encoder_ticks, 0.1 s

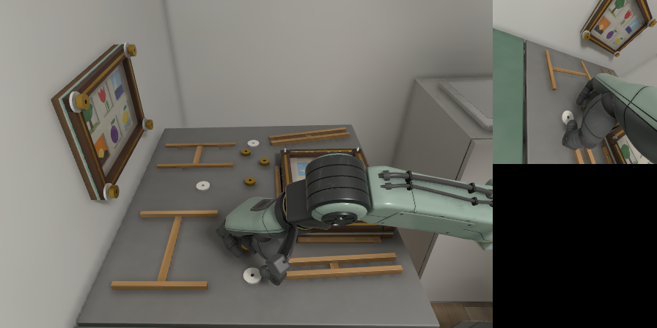R joints -40 30 80 -28 -83 46, 641 368 811, 2 0 -100, 99 -15 2, 25, tips 22 25 129, 22 87 130, 8 52 90, -13 48 80. Torso joints 583. Base. Camera 416 686 1306, 47 -66 -58, -83 -55 -4
1589,2384,2953,1731,1105,2569,25,22,25,129,22,87,130,8,52,90,-13,48,80,583,0,0,2048

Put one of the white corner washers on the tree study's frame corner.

1589,2383,2949,1731,1111,2572,26,21,26,129,22,87,130,8,52,90,-14,48,80,583,0,0,2048
